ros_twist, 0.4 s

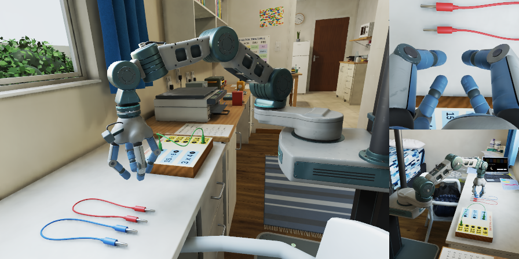R 552 326 852, 1 0 -100, 76 -66 0, 38, tips 0 -28 157, 28 0 158, 0 29 158, -28 0 157. Base. Camera 199 800 1140, 33 -90 -30, -94 -33 -5

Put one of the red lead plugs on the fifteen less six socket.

twist: {linear: {x: 0.005, y: 0.021, z: -0.069}, angular: {x: -0.01, y: 0.03, z: -0.03}}
gripper: {position: 0.038}
thumb: {thumb_x: 0.000, thumb_y: 0.000, thumb_z: 0.000}
index: {index_x: 0.000, index_y: 0.000, index_z: 0.000}
middle: {middle_x: 0.000, middle_y: 0.000, middle_z: 0.000}
ring: {ring_x: 0.000, ring_y: 0.000, ring_z: 0.000}
cmd_vel: {linear: {x: 0.000, y: 0.000}, angular: {z: 0.000}}
